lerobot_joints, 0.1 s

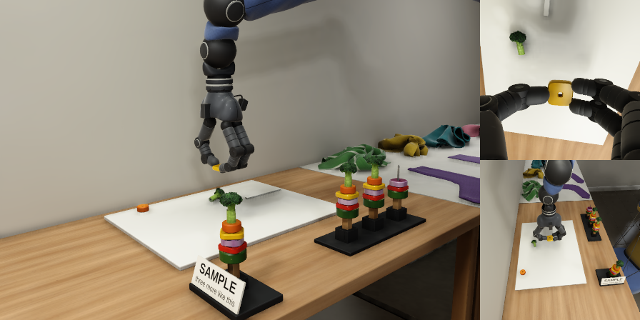R joints 116 26 -121 93 -69 21 -11, 845 -150 118, 3 0 -100, -97 25 -3, 26, tips 0 -25 158, 15 24 160, -15 24 160. Torso joints 627. Camera 291 642 349, 52 -82 -21, -85 -53 -4
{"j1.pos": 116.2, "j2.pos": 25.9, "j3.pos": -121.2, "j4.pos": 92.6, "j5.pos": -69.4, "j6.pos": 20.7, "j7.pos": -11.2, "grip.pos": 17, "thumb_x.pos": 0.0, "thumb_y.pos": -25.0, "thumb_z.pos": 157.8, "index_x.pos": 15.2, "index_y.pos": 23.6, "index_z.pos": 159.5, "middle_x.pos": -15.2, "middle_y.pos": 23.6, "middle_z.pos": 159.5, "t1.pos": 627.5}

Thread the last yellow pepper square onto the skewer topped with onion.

{"j1.pos": 119.2, "j2.pos": 29.3, "j3.pos": -120.4, "j4.pos": 99.7, "j5.pos": -71.0, "j6.pos": 21.1, "j7.pos": -7.8, "grip.pos": 7, "thumb_x.pos": 0.0, "thumb_y.pos": -12.1, "thumb_z.pos": 151.4, "index_x.pos": 15.2, "index_y.pos": 12.1, "index_z.pos": 154.8, "middle_x.pos": -15.2, "middle_y.pos": 12.1, "middle_z.pos": 154.7, "t1.pos": 626.7}
